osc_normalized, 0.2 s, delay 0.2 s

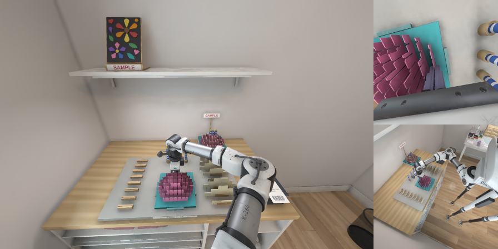R 751 38 57, 0 -1 -100, 100 0 0, 1. Base. Camera 261 -3 654, 87 -3 -49, -4 -100 0

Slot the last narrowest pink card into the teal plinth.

[0.001, -0.001, 0.000, 0.000, 0.000, 0.000, 0.86, 0.000, 0.000, 0.000]
